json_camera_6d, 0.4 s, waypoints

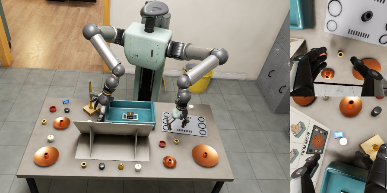R -295 100 1595, -45 79 41, -34 -58 74, 94, tips 0 -59 145, 23 102 130, 0 52 146, -23 101 131. L 189 174 1557, -10 76 65, 99 3 12, 63, tips 0 41 145, 23 -40 147, 0 -39 147, -23 -40 147. Base. Camera 1245, 9 -76 -65
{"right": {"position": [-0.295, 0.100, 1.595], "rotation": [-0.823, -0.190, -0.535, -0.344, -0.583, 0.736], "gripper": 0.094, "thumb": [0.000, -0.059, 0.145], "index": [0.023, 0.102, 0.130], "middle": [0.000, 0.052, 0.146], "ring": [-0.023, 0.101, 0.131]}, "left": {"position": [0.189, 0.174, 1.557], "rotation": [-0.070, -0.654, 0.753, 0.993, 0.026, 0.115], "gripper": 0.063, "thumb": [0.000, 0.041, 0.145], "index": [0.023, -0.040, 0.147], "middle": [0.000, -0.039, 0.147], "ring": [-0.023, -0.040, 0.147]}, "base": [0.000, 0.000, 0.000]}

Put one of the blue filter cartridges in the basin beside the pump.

{"right": {"position": [-0.366, 0.130, 1.585], "rotation": [-0.650, -0.264, -0.713, -0.472, -0.595, 0.651], "gripper": 0.072, "thumb": [0.000, -0.047, 0.145], "index": [0.023, 0.103, 0.129], "middle": [0.000, 0.041, 0.146], "ring": [-0.023, 0.103, 0.129]}, "left": {"position": [0.189, 0.174, 1.557], "rotation": [-0.070, -0.654, 0.754, 0.993, 0.025, 0.114], "gripper": 0.063, "thumb": [0.000, 0.042, 0.145], "index": [0.023, -0.040, 0.147], "middle": [0.000, -0.040, 0.147], "ring": [-0.023, -0.040, 0.147]}, "base": [0.000, 0.000, 0.000]}
